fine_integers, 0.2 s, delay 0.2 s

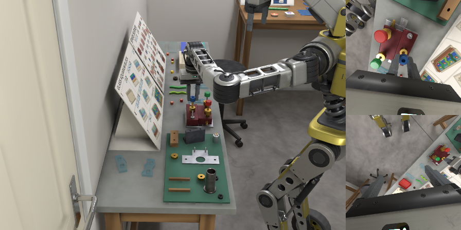R 339 36 363, 0 0 -100, 0 100 0, 110. L 445 319 104, 0 0 -100, 70 72 0, 22. Camera -366 1484 889, 53 -67 -52, -78 -62 1
33902,3629,36285,6,31407,28,11000,44524,31876,10385,-11846,-29083,16,2189

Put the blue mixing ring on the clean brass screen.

33904,3633,36285,15,31407,28,11000,44437,31851,8758,-11828,-29079,9,2
